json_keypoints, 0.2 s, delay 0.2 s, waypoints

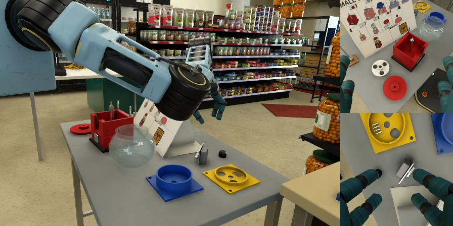R 521 -295 183, 13 -12 -98, -82 54 -17, 42, tips 19 -30 131, 19 28 130, -19 28 130, -19 -28 130. L 346 332 388, 38 -67 -63, -87 -49 0, 112, tips 19 66 131, 19 -66 131, -19 -66 131, -19 66 131. Base. Camera -136 -734 432, 70 65 -30, 69 -72 3
{"right": {"points": [505.5, -280.3, 301.5, 546.5, -312.0, 188.8, 495.3, -278.0, 177.9], "thumb": [18.6, -30.5, 130.6], "index": [18.6, 28.1, 130.4], "middle": [-18.6, 28.1, 130.4], "ring": [-18.6, -28.1, 130.4]}, "left": {"points": [300.0, 412.8, 464.5, 288.2, 299.9, 388.1, 403.1, 364.3, 388.6], "thumb": [18.6, 66.1, 131.0], "index": [18.6, -66.1, 131.0], "middle": [-18.6, -66.1, 131.0], "ring": [-18.6, 66.1, 131.0]}, "base": [0.0, 0.0, 0.000]}

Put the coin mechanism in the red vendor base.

{"right": {"points": [523.5, -268.5, 226.8, 540.1, -304.9, 108.3, 511.1, -240.6, 105.5], "thumb": [18.6, -33.7, 131.0], "index": [18.6, 33.7, 131.2], "middle": [-18.6, 33.7, 131.2], "ring": [-18.6, -33.6, 131.2]}, "left": {"points": [299.8, 412.4, 464.8, 288.1, 299.5, 388.3, 403.0, 363.8, 389.2], "ring": [-18.6, 66.2, 131.0]}, "base": [0.2, -0.1, 0.000]}
